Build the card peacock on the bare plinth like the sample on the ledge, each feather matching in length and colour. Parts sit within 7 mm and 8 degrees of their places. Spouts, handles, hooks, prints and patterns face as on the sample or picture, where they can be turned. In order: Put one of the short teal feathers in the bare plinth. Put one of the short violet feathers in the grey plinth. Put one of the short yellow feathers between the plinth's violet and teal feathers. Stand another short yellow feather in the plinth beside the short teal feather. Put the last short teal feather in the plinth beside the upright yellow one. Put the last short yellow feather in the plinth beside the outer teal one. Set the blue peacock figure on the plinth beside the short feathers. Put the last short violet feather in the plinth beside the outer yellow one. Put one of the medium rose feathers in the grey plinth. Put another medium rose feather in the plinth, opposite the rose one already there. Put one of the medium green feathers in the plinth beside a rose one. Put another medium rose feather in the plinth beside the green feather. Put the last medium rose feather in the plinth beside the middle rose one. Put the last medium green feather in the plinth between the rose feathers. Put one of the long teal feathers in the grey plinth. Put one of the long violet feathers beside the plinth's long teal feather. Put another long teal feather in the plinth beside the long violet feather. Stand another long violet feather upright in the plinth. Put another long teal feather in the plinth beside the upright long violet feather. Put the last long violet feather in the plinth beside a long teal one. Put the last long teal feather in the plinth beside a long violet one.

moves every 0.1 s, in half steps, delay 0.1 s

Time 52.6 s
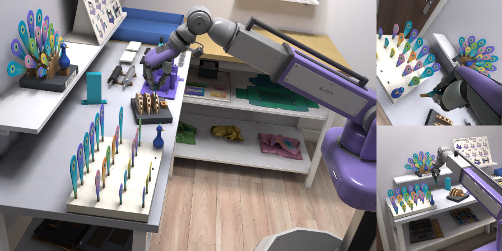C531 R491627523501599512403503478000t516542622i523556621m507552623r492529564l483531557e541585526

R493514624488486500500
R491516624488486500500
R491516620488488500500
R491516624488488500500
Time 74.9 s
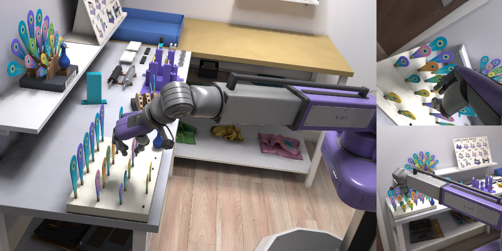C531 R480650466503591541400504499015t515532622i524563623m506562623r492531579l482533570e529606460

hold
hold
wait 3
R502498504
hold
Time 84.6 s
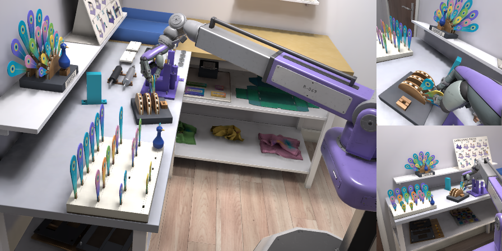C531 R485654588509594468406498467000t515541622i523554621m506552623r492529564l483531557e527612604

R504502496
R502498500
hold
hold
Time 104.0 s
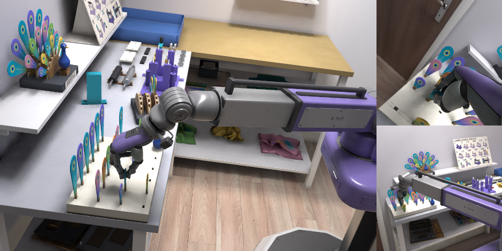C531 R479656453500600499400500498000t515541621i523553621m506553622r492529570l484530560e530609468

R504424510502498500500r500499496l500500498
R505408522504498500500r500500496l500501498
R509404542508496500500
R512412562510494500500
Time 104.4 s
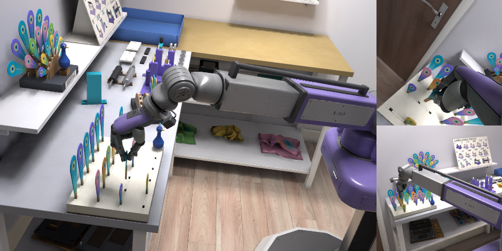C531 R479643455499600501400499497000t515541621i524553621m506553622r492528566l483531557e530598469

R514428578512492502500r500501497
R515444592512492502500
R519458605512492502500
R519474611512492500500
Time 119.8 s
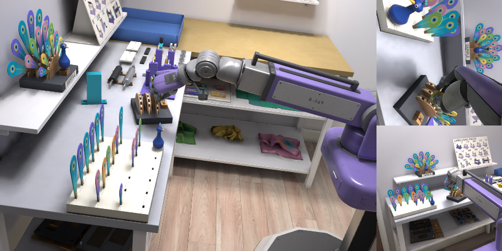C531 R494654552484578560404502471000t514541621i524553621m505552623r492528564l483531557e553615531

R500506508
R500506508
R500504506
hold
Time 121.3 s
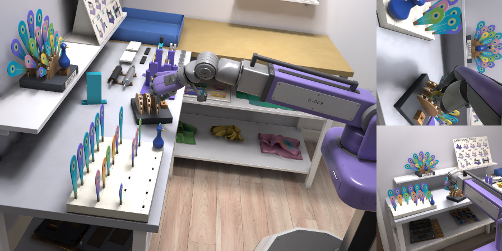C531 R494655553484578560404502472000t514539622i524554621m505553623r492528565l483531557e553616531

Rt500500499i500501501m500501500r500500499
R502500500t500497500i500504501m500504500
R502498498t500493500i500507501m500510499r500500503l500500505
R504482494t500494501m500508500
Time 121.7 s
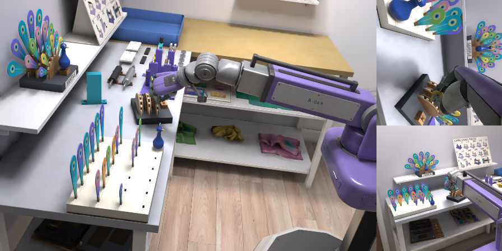C531 R494655553484578560404502472004t514537621i524557622m505556623r492528565l483531557e553616531

R506462486t501497501i500504501m501505500r499502509l500501510
R509448476496506504500r499501506l500500505
R511448466492514508500t501500500i500502500m501501500r499501505
R511458462488522512500t500496500i500505500m500504500r500501503l500501502
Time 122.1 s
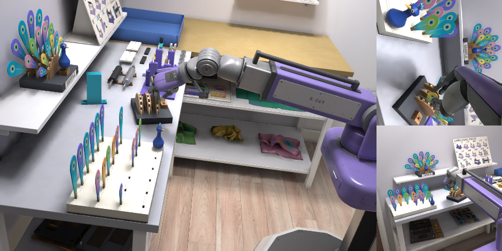C531 R495648549484579559403500474015t515532622i524562623m506562623r492530574l482531565e554610527

R511472464484528514500t500492500i500508500m500508500r500501503l500501502
R509482468482530516500t500490500i500511500m500510500l500501502
R509486472482532516500t500489500i500511500m500511500r500501502l500501505
R509488472482532518500t500489500i500511500m500511500
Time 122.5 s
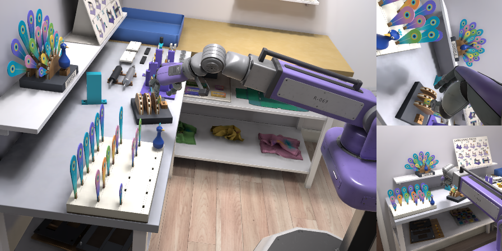C531 R497643541487584553401488494032t515524622i524571623m506571623r491531577l482532567e556607519

R509488472482532518500t500491500i500508500m500508500
R511490470480532517500
R511490470480532515500
R511490470482530516500
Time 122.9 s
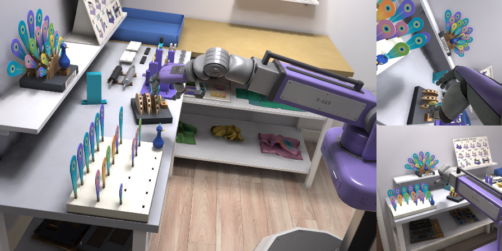C531 R499641535487589544404477519051t515514622i524581623m506581623r491531579l482532570e558607512

R509490470482532516500
R511492472482532516500
R511492472482532516500
R511494470482530516500
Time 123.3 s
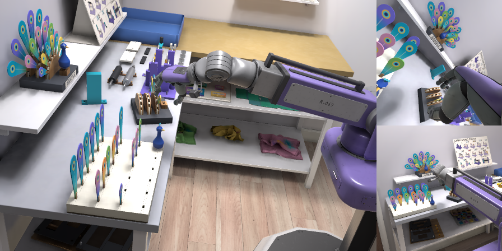C531 R501640529486593535414471542052t515514622i524581623m506581623r491531579l482532570e558606505

R509494470480530517500
R509496470480532517500
R511496470482532516500
R511498470482532516500
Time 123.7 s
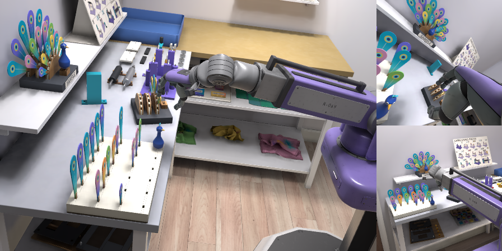C531 R502639522481595525430469564052t515514622i524581623m506581623r491531579l482532570e558605498

R509500470482530516500
R509504470480532515500
R509506470480532515500
R509508472482532516500
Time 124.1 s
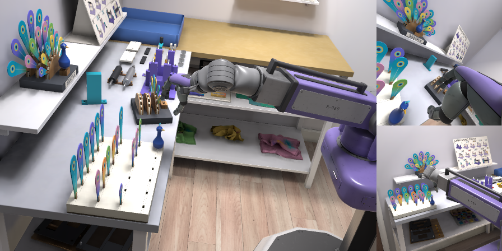C531 R504639516476595519447471579052t515514622i524581623m506581623r491531579l482532570e557605493

R507512474482530516500
R505518474482532516500
R503522478482532516500
R501524480482530516500
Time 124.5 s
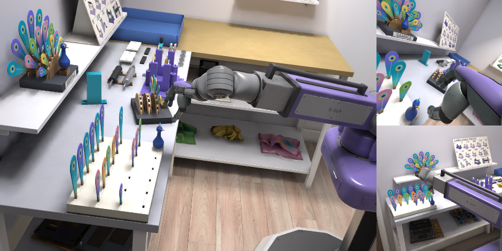C531 R505642510468594512469478592052t515514622i524581623m506581623r491531579l482532570e556607487

R500526486480530515500
R500530488480530515500
R498534490480532515500
R494538494484528514500
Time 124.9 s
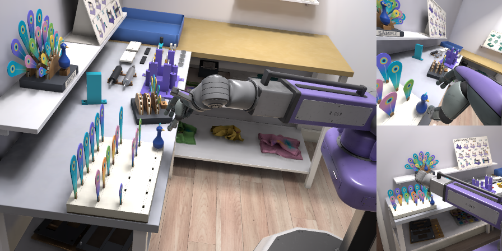C531 R504648506460591507492489599052t515514622i524581623m506581623r491531579l482532570e553611484

R492544496486524512500
R494538498492514508500
R496524500496506504500
R498510502
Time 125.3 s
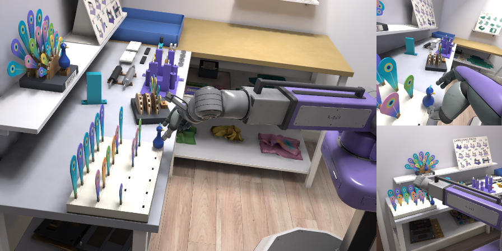C531 R502656505453588506509498600052t515514622i524581623m506581623r491531579l482532570e550617482

hold
hold
hold
R496510504
R490522504498498500500
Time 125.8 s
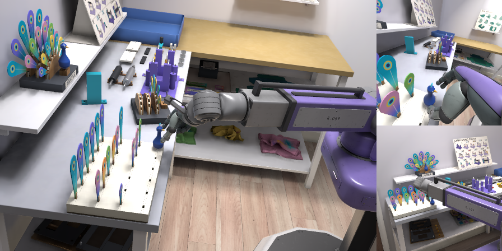C531 R502658505453588506510498600052t515514622i524581623m506581623r491531579l482532570e550618482

R484534504
R482536504498498500500t500503500m500498500
R484530504t500507500i500496500m500495500
R490518504t500506500m500495500
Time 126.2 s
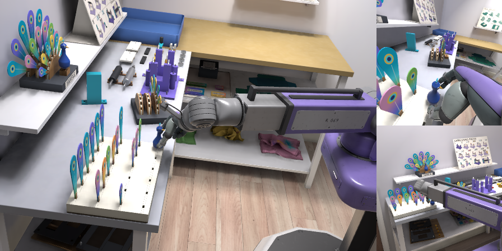C531 R498665505453588504509499600050t515515622i524581623m506580623r491531579l482532570e546624483

Rt500503500m500495500
Ri500496500m500495500
R502498502i500494500m500495500
Rt500501500i500494500m500495500
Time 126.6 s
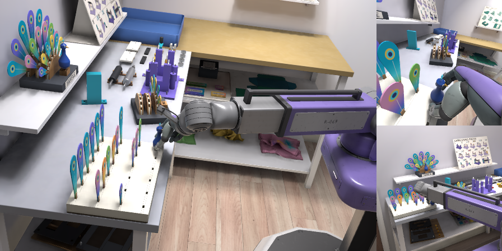C531 R497666505453588504508500600041t515520622i524577623m506574623r491531579l482532570e546625483

Rt500504500i500493500m500495500
Rt500505500i500493500m500495500
Rt500505500i500493500m500495500
Rt500505500i500493500m500495500
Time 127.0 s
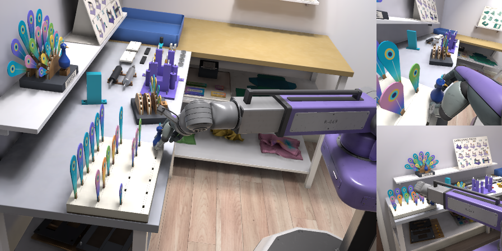C531 R497667505453588504508500600031t515522622i524568623m506568623r491531579l482532570e546625483

Rt500503499i500497499m500499499
Rt501509498i499496499m500497499r500499497l500500498
Rt501512497i499496499m500496498r500499496l501499496
Rt501511497i499495499r500499496l502499496
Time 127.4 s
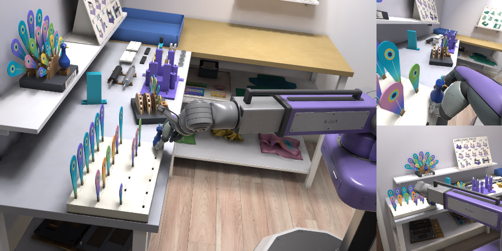C531 R497666505453588504508500600028t515523622i524566623m506566623r492531578l482532570e546625483

R500494502t501511497i499493499m500494498r500499496l502499496
R500488502r500499496l501499496
R502480502r500499496l501499496
R502474502r500499496l501499496
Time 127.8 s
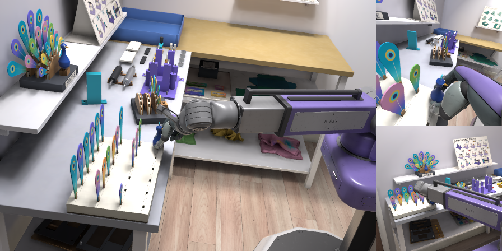C531 R497665505453588504508500600027t515524622i524565623m507566623r492530573l483531564e546623483

R502470502r500499496l501500496
R502466502r500499496
R504462506m499495499r500499496l500500498
R509460524500498500500r500499496l500500498
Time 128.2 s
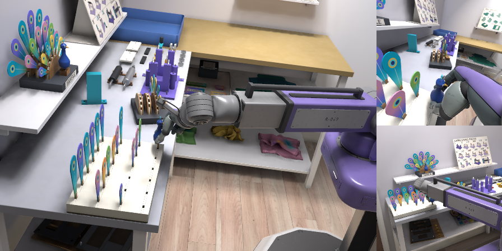C531 R497660505453588504508500600027t515524622i524565623m507566623r492529569l484530559e546620483

R519460555500494500500
R530466583500488500500
R535478601500486500500r500500497l500501500
R533488607500484500500
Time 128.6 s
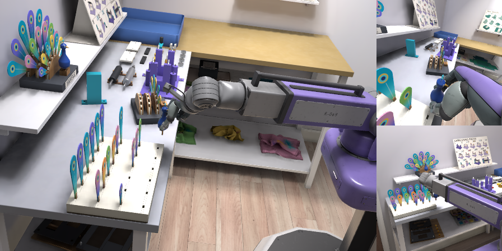C531 R502652517453588501503500600027t515524622i524565623m506566623r492528566l483530557e553613497

R525492613500482500500
R515494614500482502500
R503494614500484502500
R491496614500484500500
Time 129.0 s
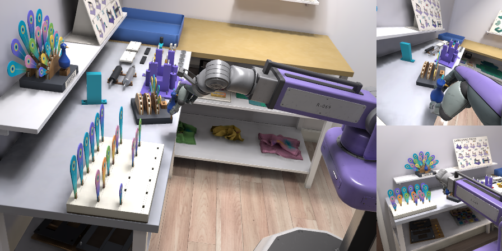C531 R506651539453588495490500600027t515524622i524565623m506566623r492528565l483531557e560612518

R481496614502484500500
R475498609502484500500
R471502605500484502500
R474510589500488502500
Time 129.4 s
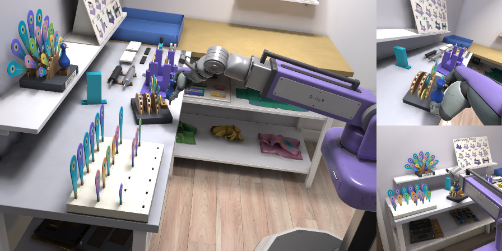C531 R503650559455589491480500598027t515524622i524565623m506566623r492528565l483531557e559612534

R478522567
R487526540502498500500
R496522516
R500514504
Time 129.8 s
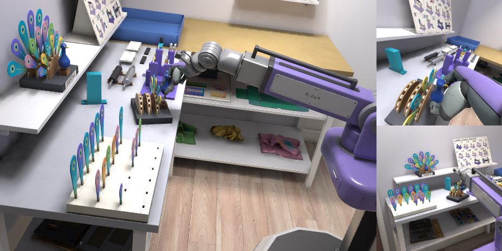C531 R498654573455588488474500597027t515524622i524565623m506566623r492528565l483531557e555615547

hold
hold
hold
hold
hold
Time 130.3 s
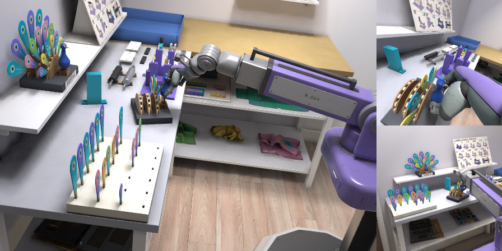C531 R498656573455588488474500597027t515524622i524565623m506566623r492528565l483531557e555617547

hold
R502500498
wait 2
R500498502
hold
R500500502
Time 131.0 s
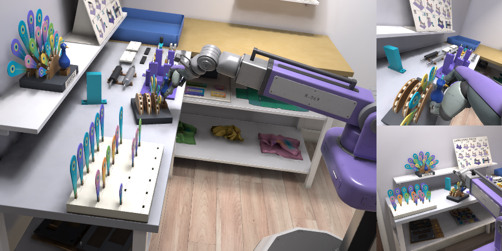C531 R498656573455588488474500597027t515524622i524565623m506566623r492528565l483531557e555617547

R502506500
R502510500
R502510500
R500508500
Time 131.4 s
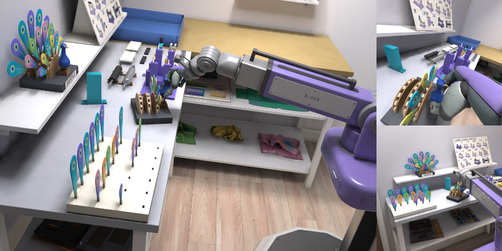C531 R498658573455588488474500597027t515524622i524565623m506566623r492528565l483531557e555618547

R500508500500502500500
R500508500
R502510500
R502496500
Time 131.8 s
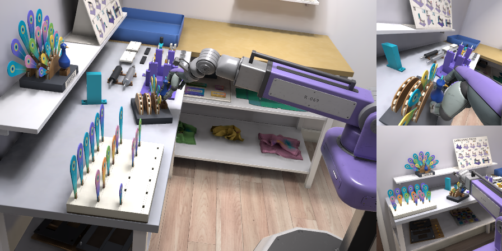C531 R498660573455588489475500597027t515524622i524565623m506566623r492528565l483531557e555620547

hold
hold
hold
hold
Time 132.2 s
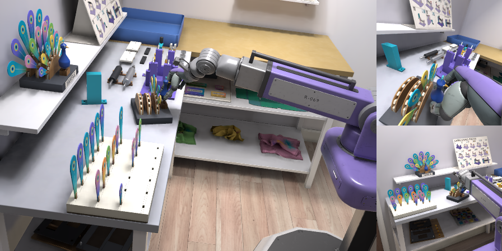C531 R498659573455588489475500597027t514524622i524565623m506566623r492528565l483531557e555619547

hold
R502500500
R502504500
R502506500
R502498500t503511498m500495498r500501498
hold
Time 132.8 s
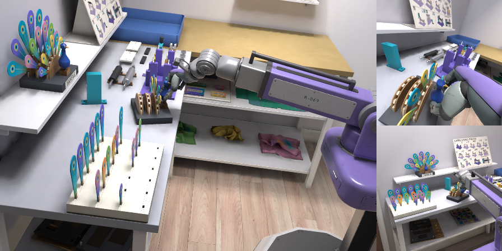C531 R498660573455588489475500597027t514524622i524565623m506566623r492528565l483531557e555620547

hold
hold
hold
hold
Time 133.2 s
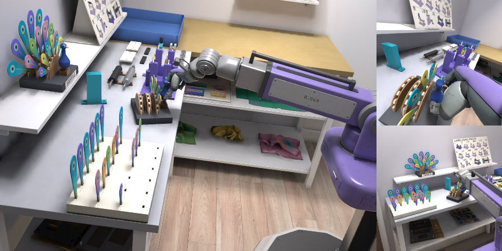C531 R498660573455588489475500597027t515523622i524565623m506565623r492529564l483531557e555620547

hold
R502500500
R502504500498502500500
R502506500
R502506498
R502506498
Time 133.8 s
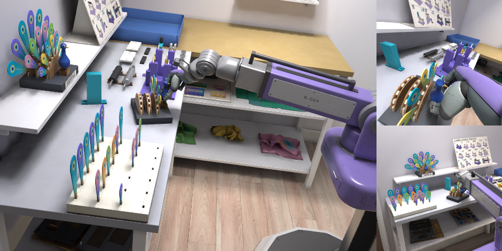C531 R498661573455588489476500597027t515523622i524565623m506565623r492529564l483531557e555620547

R500508500
R500508500500502500500
R502506500
R502504500
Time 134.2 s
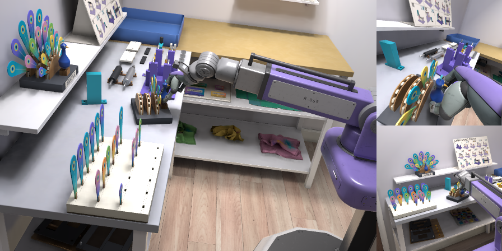C531 R498663573455588489477500597027t516523623i524565623m506565623r492529564l483531557e555622547

Rt500511497
R502498500
hold
hold
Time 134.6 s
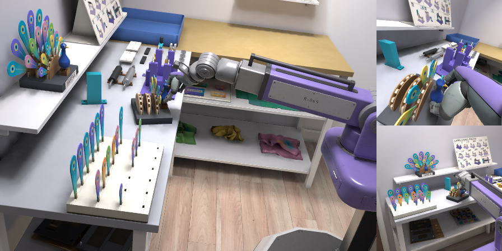C531 R498663573455588489477500597027t515523622i524565623m506565623r492529564l483531557e555622547

hold
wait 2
Rt501510498i499495499
Rt500505499i500498499m500498499r500500499
Rt500499500i500501500m500501500r500500501l501500500
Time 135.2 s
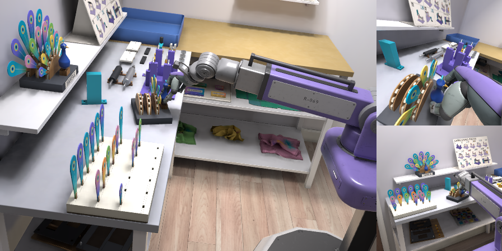C531 R498663573455588489477500597027t515523622i524565623m506565623r492529564l483531557e555622547

Rr499500500l499500500
Rt500499500m500501500r500500499l499500500
Rt500499500i500501500m500501500r500500499l500500501
Rt500498500i500502500m500502500l501500500
Rt500495500i500506500m500506500r500500502l501500502
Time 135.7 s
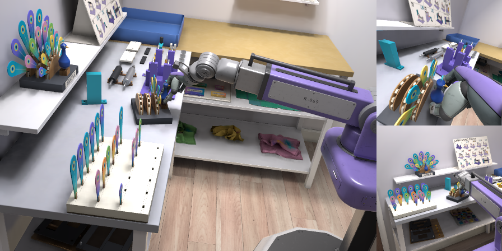C531 R498663573455588489477500597031t515521622i524566623m506567623r492529564l482531556e555622547

Rt500493500i500511500m500510500r500499505l500500508
Rt500491500i500513500m500512500r499501509l500500506
Ri500510500m500510500r499501506l500501508
Rt500497500r499501504l500501505
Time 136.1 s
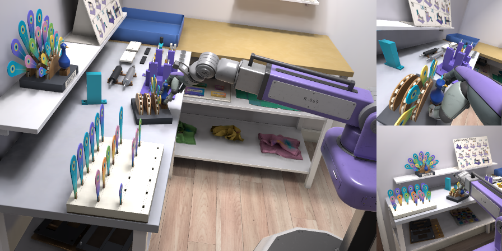C531 R498663573455588489477500597050t515513623i524579623m506578623r492529571l482531563e555622547

Rt500500499m500502500r500501503l499502504
Rt500501500r500501503l500501502
Rt500501500r500501503l500501502
Rr500501503l500500504
hold
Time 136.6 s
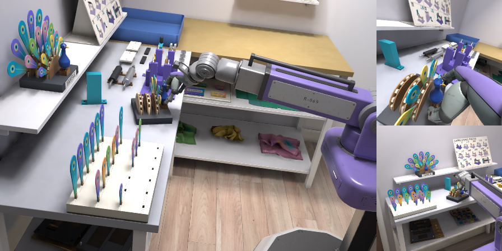C531 R498663573455588489477500597055t515513622i524582623m506582623r492531577l482532569e555622547

R506486502
R516468504
R526446507
R530428507500498500500
R524414505502494498500
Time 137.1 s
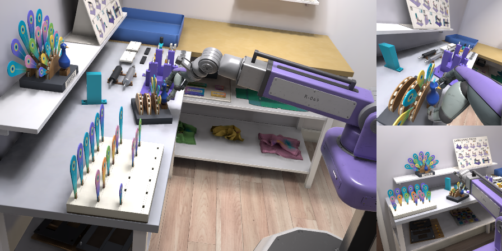C531 R501657574455588489477500597055t515513622i524582623m506582623r492531578l481532570e557617547

R514406498504490498500t500501500i500503500m500499500
R503414470504484498500t500504500i500499500m500496500
R492436434506476496500t500508500i500495500m500492500
R483464403506470494500t500510500i500491500m500490500
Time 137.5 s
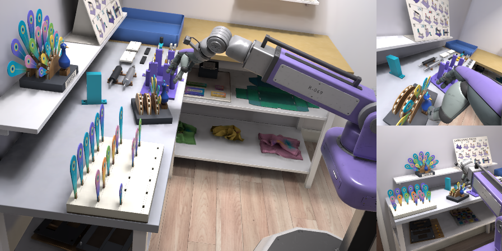C531 R504639572456589488470499596054t515514622i524583623m506581623r492531578l481532570e561603547

R479480387508468494500t500509500i500492500m500489500
R477492383508466494500i500494500m500489500
R477498381508464494500i500493500m500495500
R477502383506464494500t500504500i500491500m500495500
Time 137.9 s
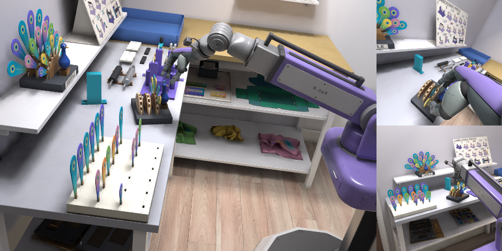C531 R499634548465592484448494585031t515524622i524573623m506566623r492531578l481532570e558598530

R477504381506464494500t500504500i500491500
R475506381506464494500t500505500
R475506381508464494500t500506500
R475504381508464494500t500505498i499496499m500497499r500500499l501500500
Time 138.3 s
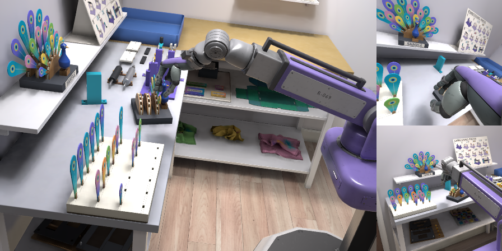C531 R495635524473595482428493570020t515529622i524564623m506563623r492531578l481532570e554598515

R477504383506464494500t500502500i500499500m501500500r500501500
R477504383506466494500t500501500
R475504383506466494500m500501500
R475504383506464494500
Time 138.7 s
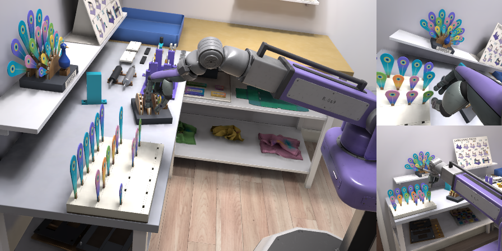C531 R490637499482597482414493550015t515532622i524562623m507563623r492532578l482532570e548598500

R475504381506464494500
R477506381508464494500
R477506381508466494500
R475510383506466494500
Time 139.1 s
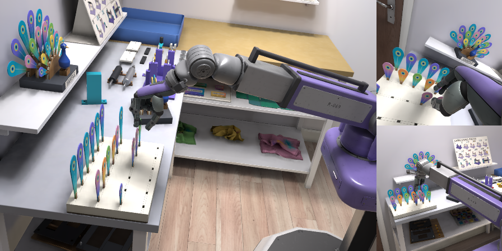C531 R485638475490598485404495527015t515532622i524563623m506563623r492532578l482532570e540597484

R475514385506466494500
R477524387506468494500
R479532391504474496500
R482540413502484498500
